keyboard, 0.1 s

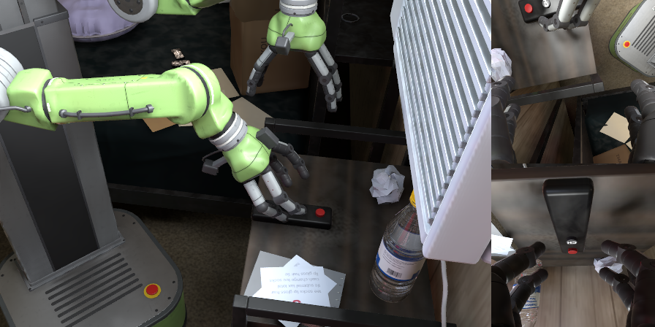R 93 623 585, 67 74 -9, 14 -1 99, 63, tips 18 -39 147, 18 40 147, -18 40 147, -18 -40 147. L 97 522 736, 4 99 -9, -92 7 37, 126, tips 18 74 147, 18 -74 147, -18 -74 147, -18 74 147. Camera 682, 2 69 73, 100 -2 0

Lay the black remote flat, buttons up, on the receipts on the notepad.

R> d4 f9 s1 x19 thumb 0 5 0 index 0 -4 0 middle 0 -4 0 ring 0 4 0
